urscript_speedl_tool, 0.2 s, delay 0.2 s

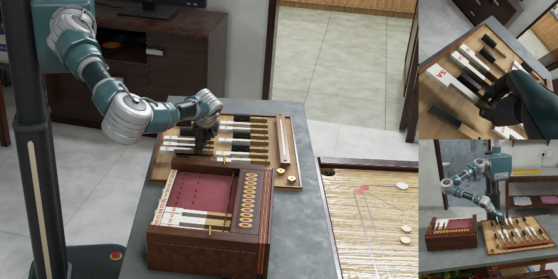R -6 903 1561, 0 100 -1, -2 1 100, 7, tips 15 37 125, 22 61 126, 2 58 125, -10 41 66, -21 39 60. Base. Camera 960, 1 49 87, 100 -2 0

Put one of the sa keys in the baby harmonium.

speedl(in_tool([-0.003, -0.006, -0.178, 0.00, 0.00, 0.00]), a=5)
rq_move(255)
set_thumb([0.000, 0.000, 0.000])
set_index([0.000, 0.000, 0.000])
set_middle([0.000, 0.000, 0.000])
set_ring([0.000, 0.000, 0.000])
set_little([0.000, 0.000, 0.000])
set_base([0.000, 0.000, 0.00])
